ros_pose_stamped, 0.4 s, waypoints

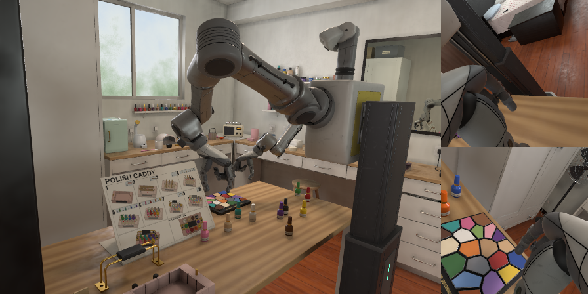R 568 -60 134, -7 19 -98, 87 48 3, 44, tips 12 9 132, 16 92 133, 7 47 80, -11 44 71. L 248 434 263, -2 -2 -100, 76 65 -2, 33, tips 13 -17 134, 17 -85 136, 7 -47 80, -11 -43 71. Base. Camera -408 1081 579, 70 -69 -19, -70 -71 3
right_pose: {position: {x: 0.5677, y: -0.0598, z: 0.1342}, orientation: {x: -0.503, y: -0.858, z: -0.066, w: 0.080}}
right_gripper: {position: 0.0443}
right_thumb: {thumb_x: 0.0120, thumb_y: 0.0090, thumb_z: 0.1318}
right_index: {index_x: 0.0157, index_y: 0.0920, index_z: 0.1329}
right_middle: {middle_x: 0.0071, middle_y: 0.0470, middle_z: 0.0800}
right_ring: {ring_x: -0.0107, ring_y: 0.0435, ring_z: 0.0713}
left_pose: {position: {x: 0.2479, y: 0.4340, z: 0.2631}, orientation: {x: -0.416, y: -0.909, z: 0.011, w: 0.005}}
left_gripper: {position: 0.0332}
left_thumb: {thumb_x: 0.0130, thumb_y: -0.0169, thumb_z: 0.1343}
left_index: {index_x: 0.0168, index_y: -0.0853, index_z: 0.1361}
left_middle: {middle_x: 0.0070, middle_y: -0.0473, middle_z: 0.0804}
left_ring: {ring_x: -0.0107, ring_y: -0.0430, ring_z: 0.0709}
base: {forward: 0.0000, left: 0.0000, turn_left: 0.000}

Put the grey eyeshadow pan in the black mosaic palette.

right_pose: {position: {x: 0.5638, y: -0.0821, z: 0.1520}, orientation: {x: -0.502, y: -0.858, z: -0.063, w: 0.082}}
right_gripper: {position: 0.0445}
right_thumb: {thumb_x: 0.0122, thumb_y: 0.0091, thumb_z: 0.1319}
right_index: {index_x: 0.0158, index_y: 0.0920, index_z: 0.1329}
right_middle: {middle_x: 0.0071, middle_y: 0.0470, middle_z: 0.0801}
right_ring: {ring_x: -0.0107, ring_y: 0.0430, ring_z: 0.0710}
left_pose: {position: {x: 0.2485, y: 0.4344, z: 0.2633}, orientation: {x: -0.416, y: -0.909, z: 0.011, w: 0.005}}
left_gripper: {position: 0.0344}
left_thumb: {thumb_x: 0.0132, thumb_y: -0.0169, thumb_z: 0.1343}
left_index: {index_x: 0.0169, index_y: -0.0854, index_z: 0.1361}
left_middle: {middle_x: 0.0070, middle_y: -0.0474, middle_z: 0.0805}
left_ring: {ring_x: -0.0107, ring_y: -0.0432, ring_z: 0.0706}
base: {forward: 0.0000, left: -0.0006, turn_left: 0.000}
